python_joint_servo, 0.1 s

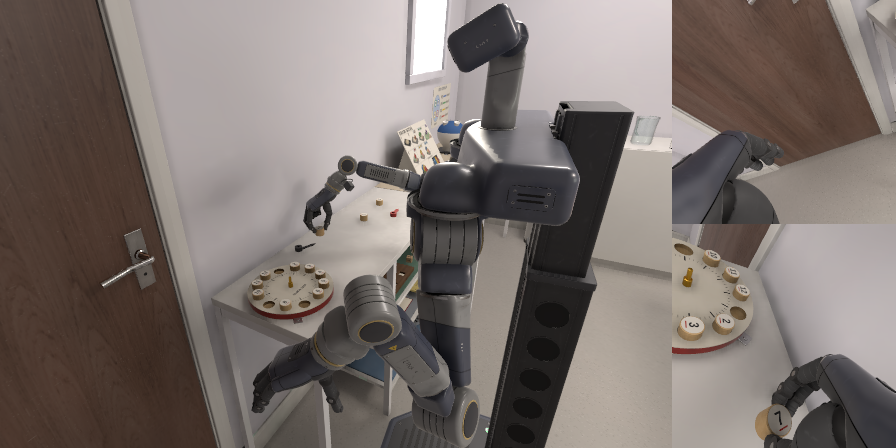R joints 54 62 -69 84 71 -71 -21, 561 -235 891, 0 -1 -100, 76 65 -1, 23, tips 15 28 124, 24 67 125, 7 65 125, -9 41 57, -21 41 51. L joints 107 24 -36 131 51 -115 -23, 251 425 931, 0 0 -100, -98 -20 0, 96, tips 15 12 123, 21 -106 124, 4 -106 125, -13 -107 122, -28 -104 102. Torso joints 536. Base. Camera 11 767 1430, 40 -82 -42, -91 -42 -4
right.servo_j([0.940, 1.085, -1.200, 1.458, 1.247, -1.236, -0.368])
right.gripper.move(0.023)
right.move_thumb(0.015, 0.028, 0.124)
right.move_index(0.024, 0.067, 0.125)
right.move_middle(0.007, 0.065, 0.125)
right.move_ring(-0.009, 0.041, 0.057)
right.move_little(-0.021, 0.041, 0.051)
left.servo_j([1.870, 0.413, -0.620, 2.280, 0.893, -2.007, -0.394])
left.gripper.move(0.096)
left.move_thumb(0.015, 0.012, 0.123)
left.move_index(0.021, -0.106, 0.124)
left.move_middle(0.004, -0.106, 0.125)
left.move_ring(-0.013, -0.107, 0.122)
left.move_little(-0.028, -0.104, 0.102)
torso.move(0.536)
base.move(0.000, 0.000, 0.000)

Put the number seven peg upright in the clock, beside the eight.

right.servo_j([0.928, 1.048, -1.240, 1.600, 1.062, -1.228, -0.041])
right.gripper.move(0.009)
right.move_thumb(0.018, 0.060, 0.111)
right.move_index(0.022, 0.050, 0.120)
right.move_middle(0.006, 0.048, 0.118)
right.move_ring(-0.010, 0.042, 0.056)
right.move_little(-0.021, 0.041, 0.052)
left.servo_j([1.870, 0.412, -0.620, 2.279, 0.892, -2.006, -0.395])
